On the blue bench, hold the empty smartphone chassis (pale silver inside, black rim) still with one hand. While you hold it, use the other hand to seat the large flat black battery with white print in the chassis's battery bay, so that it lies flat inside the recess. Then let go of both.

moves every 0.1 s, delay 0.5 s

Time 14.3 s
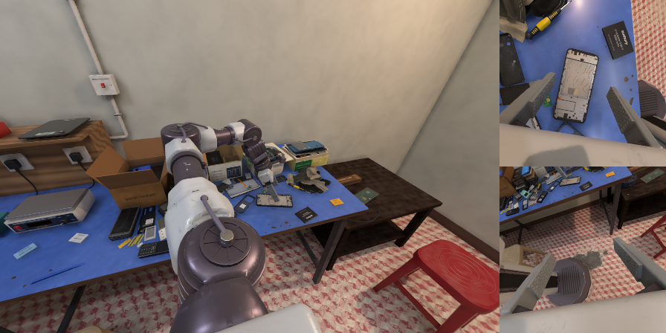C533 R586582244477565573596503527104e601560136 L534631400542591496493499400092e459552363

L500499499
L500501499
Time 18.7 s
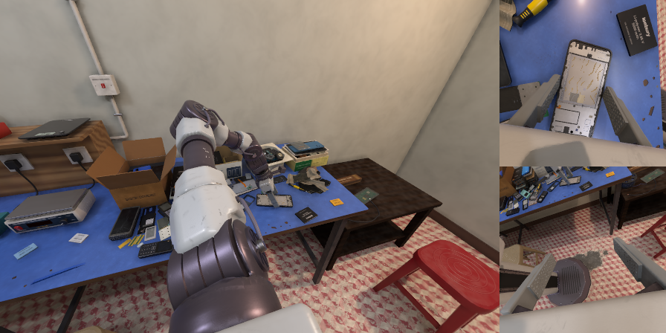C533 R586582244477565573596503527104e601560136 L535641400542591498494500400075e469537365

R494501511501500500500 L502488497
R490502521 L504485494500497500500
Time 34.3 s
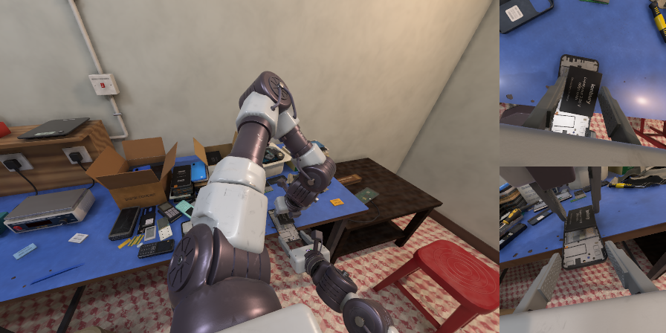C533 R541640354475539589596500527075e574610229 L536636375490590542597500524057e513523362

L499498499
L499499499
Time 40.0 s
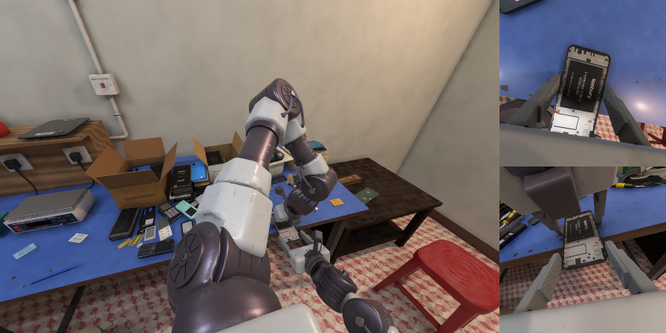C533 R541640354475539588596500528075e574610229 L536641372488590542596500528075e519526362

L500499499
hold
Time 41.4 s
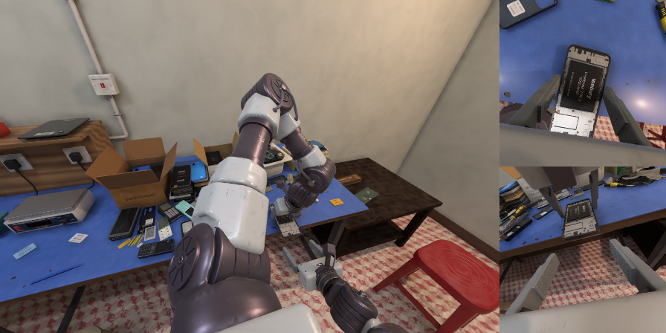C533 R548636336475539589596500527090e585612212 L537635377493590543599500517075e510523363

R503494490 L502496507500519500500
L502497507500519500500
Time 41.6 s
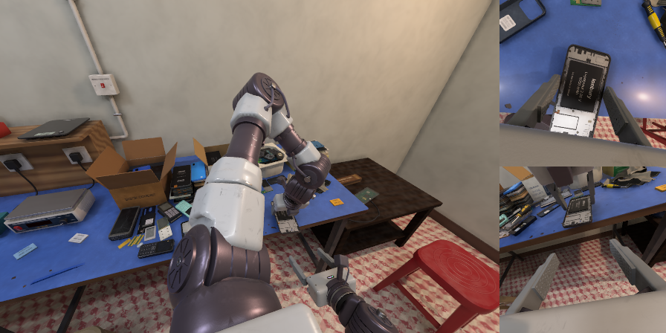C533 R550633329475539589596500527090e589611204 L538635379497590544600500507075e503524364

R499499499 L502498507501518499500
L502498506501518499500
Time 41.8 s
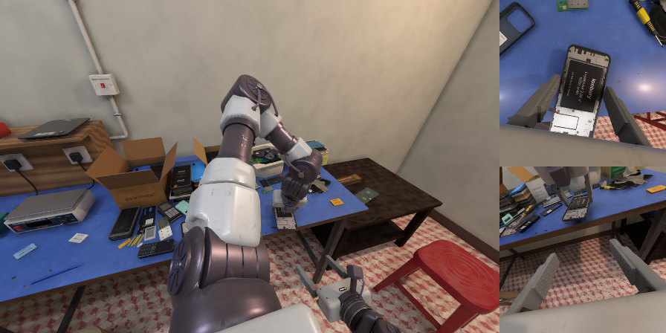C533 R553630322475539589596500527090e592609199 L538634381503590543600500494075e496526365

L501497505500518500500
L501497506500519500500
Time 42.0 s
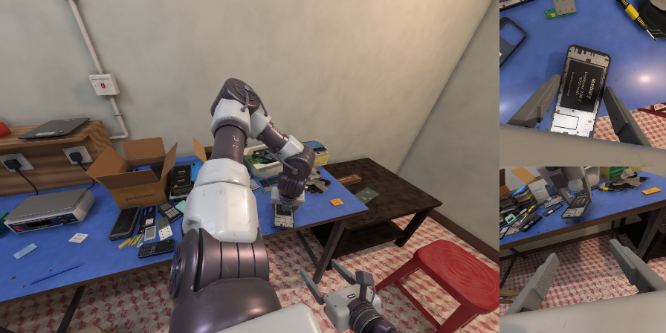C533 R554628319475539588596500527090e593608197 L539633383508590543598500480075e488528366

L501497506500519500500
L501498506500519500500
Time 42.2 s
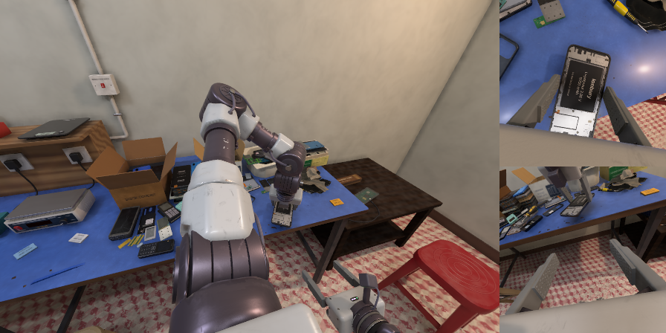C533 R554628319475539588596500527090e594608197 L540633385514590541594500467075e482530366

L501498505501518500500
L500498505501518500500
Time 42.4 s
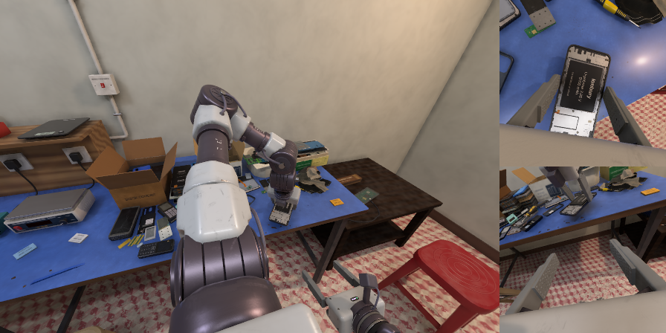C533 R554628319475539588596500528090e594608196 L540633386520590539589500455075e478528364

L500498505500519500500
L500499505500519500500
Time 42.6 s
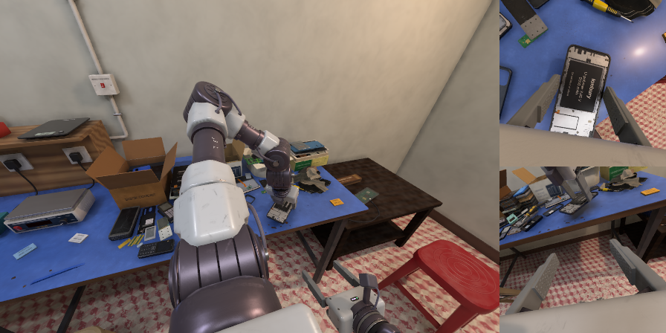C533 R554628319474539588596500528090e594608197 L541633388525590536582500443075e475526363

L500499505500518499500
L500499505500518499500
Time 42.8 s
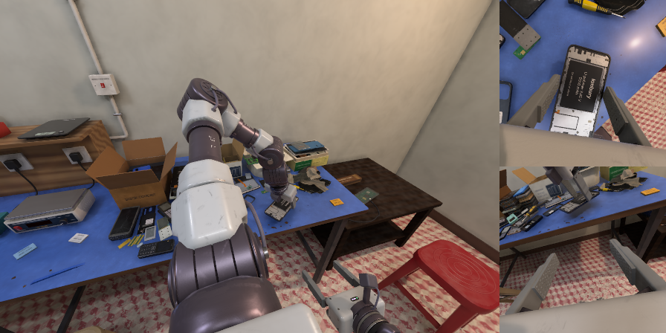C533 R554628319474539588596500528090e594608197 L541633389529590532574500433075e473525362

L499500505500518500500
L499501505501518500500
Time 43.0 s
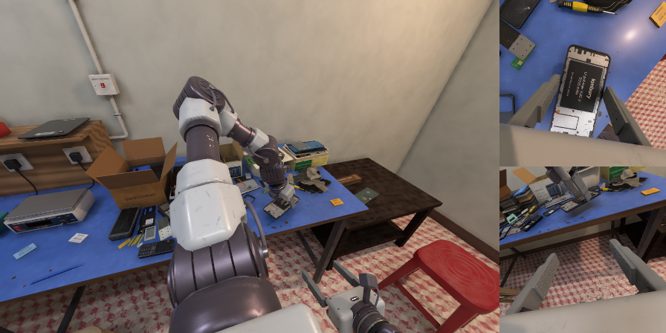C533 R554628319474539588596500528090e594608197 L541633390533590528564500423075e472524362

L498501506501519500500
L498502506500519500500
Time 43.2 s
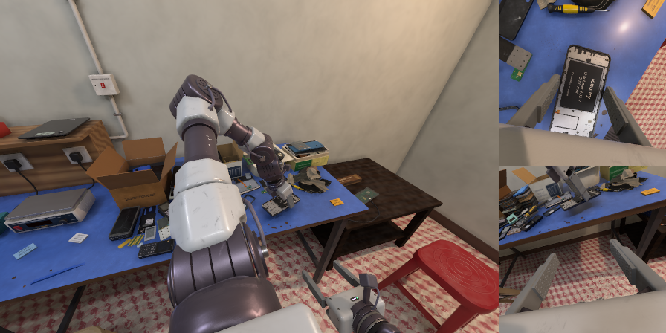C533 R554628319475539588596500528090e594608197 L541633392538590522551500414075e471524361

L498503507500518500500
L497504507500517500500
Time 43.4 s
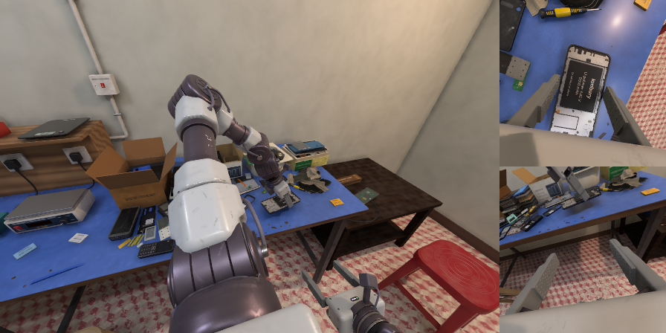C533 R554628319475539588596500528090e594608197 L541633393540590518542500409075e471524361

L497504507500515500500
L497505505500512500500
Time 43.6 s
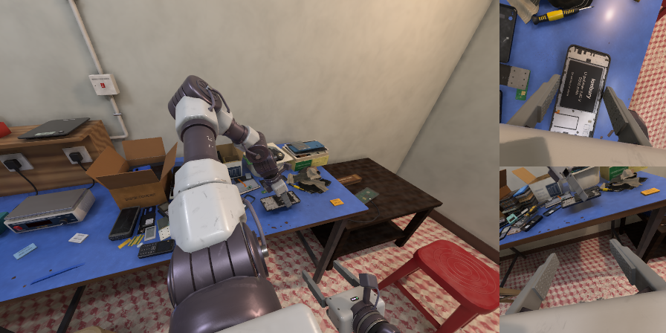C533 R554628319475539588596500528090e594608197 L541633394542590513529500404075e471525362

L496508505501506500500
L495510504501502500500
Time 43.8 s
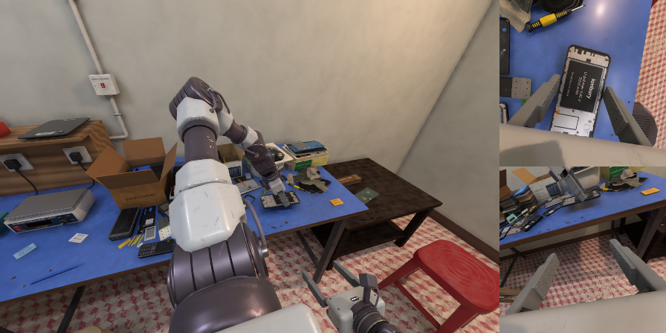C533 R554628319475539588596500528090e594608197 L541634396544590507515500401075e472527362

L495509502
L496506501
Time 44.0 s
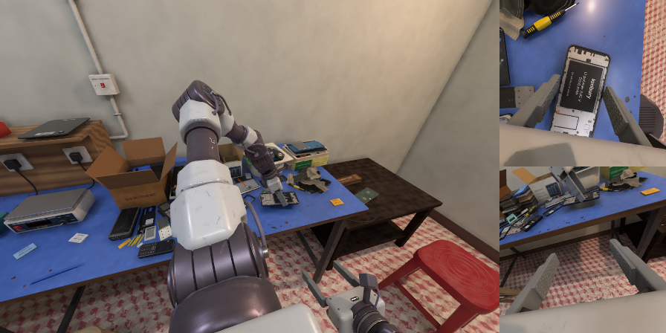C533 R554628319475539588596500528090e594608196 L540635397544590501503500400075e473529363

hold
hold
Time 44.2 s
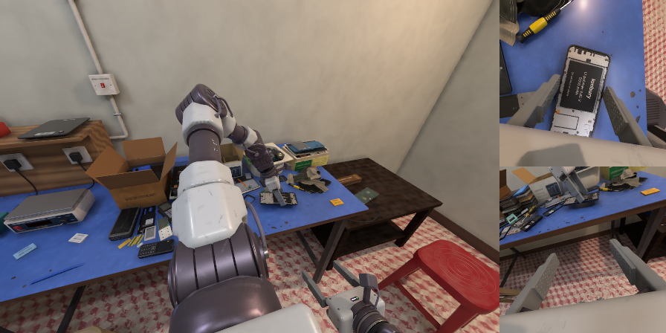C533 R554628319475539588596500528090e594608196 L540637399544590498495500400075e474531364

hold
L500499498500500500511
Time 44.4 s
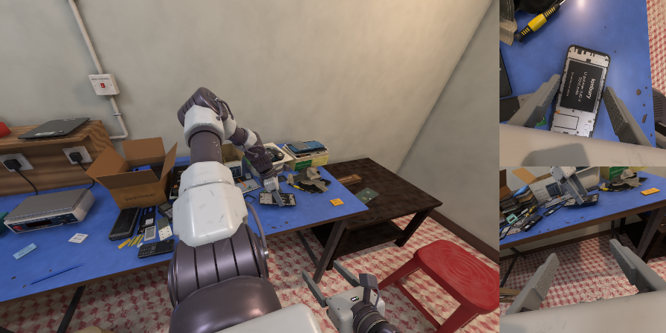C533 R554628319475539588596500528090e594608196 L539640400544590498495500400075e474532365

hold
L499499499
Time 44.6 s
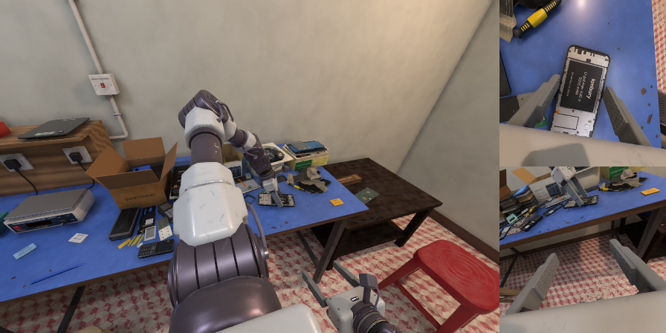C533 R554628319475539588596500528090e594608196 L539641400544590498495500400075e474533365

hold
L499497499
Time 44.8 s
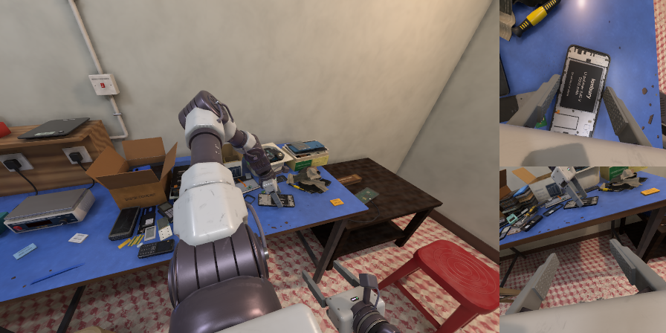C533 R554628319475539588596500528090e594608196 L539641400544590498495500400075e474533365

L499494499
L499488499
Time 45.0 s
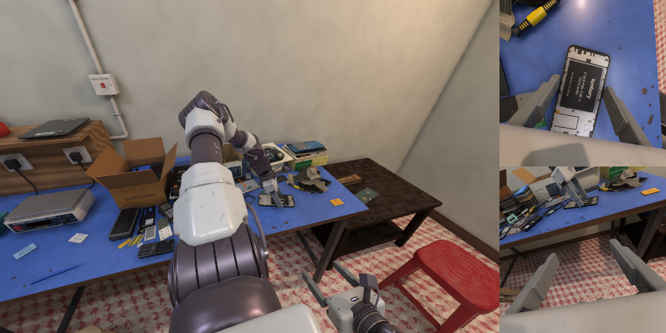C533 R554628319475539588596500528090e594608196 L539641400544590498495500400081e474533365

L497480498
L494469499
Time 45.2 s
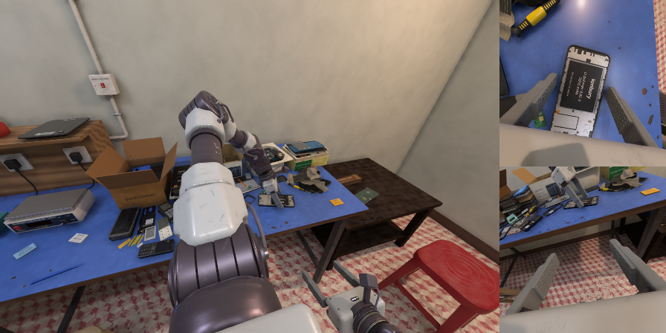C533 R554628319475539588596500528090e594608196 L539641400544590498495500400086e474533365

L491458499
L489455499
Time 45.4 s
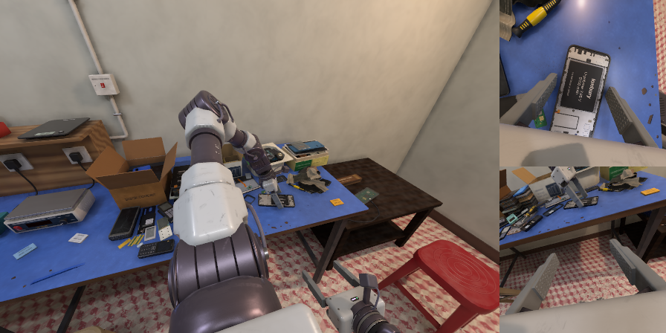C533 R554628319475539588596500528090e594608196 L539640400544590498495500400086e474532365

L489459499
L491469499
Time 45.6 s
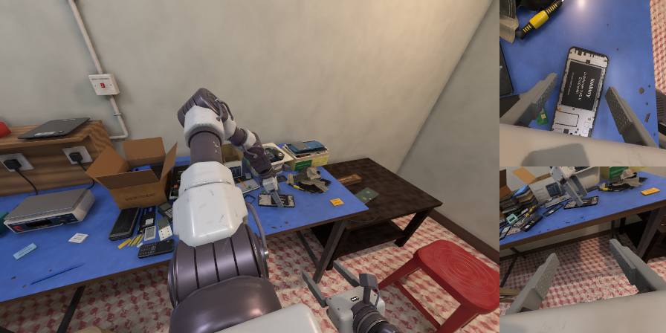C533 R554628319475539588596500528090e594608196 L538637400544590498495500400086e474530364

L493477500
L496485500
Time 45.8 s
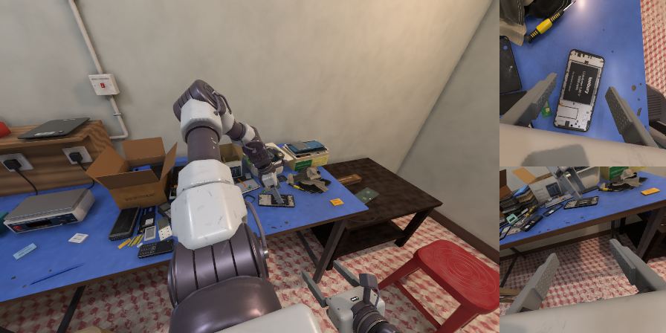C533 R554628319474539588596500528090e594608196 L537629400544590498495500400086e472523361

hold
L499497499
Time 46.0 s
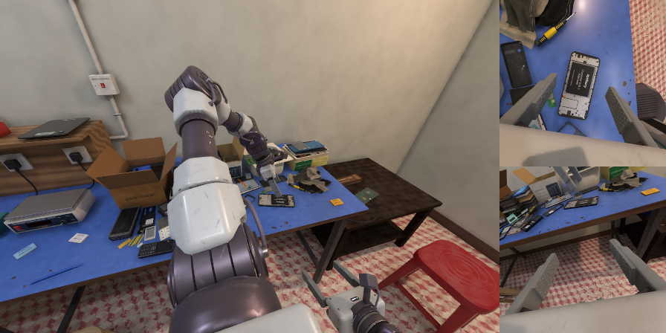C533 R554628319474539588596500528090e594608197 L534620400544590498495500400086e471517358

L499499499
hold
